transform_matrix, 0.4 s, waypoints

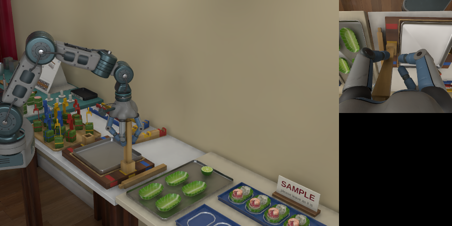R 516 -152 165, 2 0 -100, 30 95 1, 36, tips 0 -32 158, 22 0 154, 0 22 154, -33 0 158. Base. Camera 267 -1558 879, 26 88 -39, 96 -27 3
matrix: -0.953 0.303 0.023 0.516 0.303 0.953 0.002 -0.152 -0.021 0.009 -1.000 0.165; gripper: 0.036; thumb: 0.000 -0.032 0.158; index: 0.022 0.000 0.154; middle: 0.000 0.022 0.154; ring: -0.033 0.000 0.158
base: 0.000 0.000 0.000

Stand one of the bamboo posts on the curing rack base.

matrix: -0.953 0.303 0.020 0.515 0.304 0.953 0.003 -0.152 -0.018 0.009 -1.000 0.201; gripper: 0.049; thumb: 0.000 -0.035 0.158; index: 0.033 0.000 0.157; middle: 0.000 0.033 0.158; ring: -0.034 0.000 0.158
